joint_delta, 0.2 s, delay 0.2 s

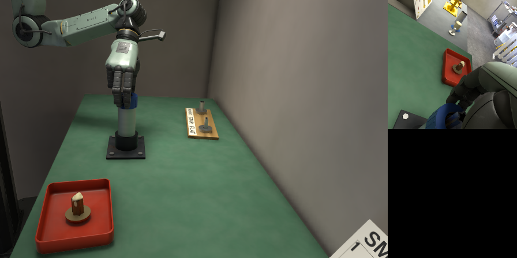R joints 29 -3 115 -38 -104 73, 348 -289 951, 0 0 -100, -41 -91 0, 64, tips 20 14 149, 31 97 150, 8 97 150, -14 51 69. Torso joints 783. Camera 208 -1134 1245, 36 84 -41, 93 -35 10

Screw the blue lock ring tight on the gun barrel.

R573414580631711183505t500498500i500502500m500503500r500498510
